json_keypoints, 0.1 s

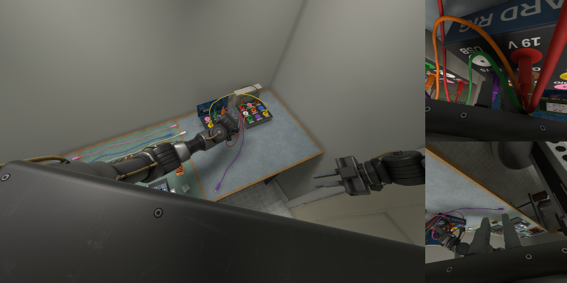R 339 -318 213, -8 64 -77, -99 -12 0, 21. L 670 41 58, 69 3 -72, -5 100 0, 12. Base. Head 12 60. Camera 115 13 759, 49 10 -87, 20 -98 0
{"right": {"points": [348.5, -394.5, 305.1, 359.4, -315.3, 213.3, 319.0, -320.3, 213.2]}, "left": {"points": [586.9, 36.9, 144.5, 669.0, 56.5, 57.7, 670.5, 24.8, 57.8]}, "base": [0.0, 0.0, 0.000], "head": [0.202, 1.050]}

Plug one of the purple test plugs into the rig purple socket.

{"right": {"points": [348.7, -394.2, 304.8, 359.5, -315.1, 213.0, 319.1, -320.1, 212.9]}, "left": {"points": [587.2, 36.8, 144.6, 669.6, 64.0, 58.5, 671.9, 17.4, 58.5]}}
